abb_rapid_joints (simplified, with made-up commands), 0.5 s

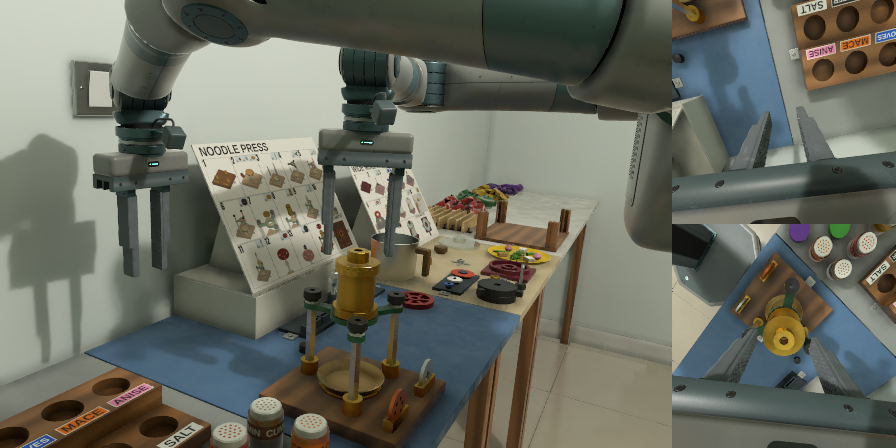R joints 88 5 -87 106 88 -93 161, 469 96 241, 0 0 -100, 86 51 0, 78. L joints 99 25 -118 66 -71 72 -151, 753 228 194, 0 0 -100, 12 99 0, 38. Torso joints 786. Base. Camera 151 808 449, 44 -87 -22, -89 -46 5
T_ROB_R: MoveAbsJ [87.5,4.5,-87.1,106.5,88.1,-93.4,161.2], v10, fine, tool0;
T_ROB_R: g_MoveTo 77.7;
T_ROB_L: MoveAbsJ [99.5,24.8,-118.4,66.0,-71.4,71.5,-151.0], v10, fine, tool0;
T_ROB_L: g_MoveTo 37.9;
Set_torso [785.8];
Set_base [0.0,0.0,0.0];

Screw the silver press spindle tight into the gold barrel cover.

T_ROB_R: MoveAbsJ [86.8,14.7,-86.9,107.8,87.4,-93.2,134.7], v150, fine, tool0;
T_ROB_R: g_MoveTo 41.7;
Set_base [-0.1,0.1,0.0];
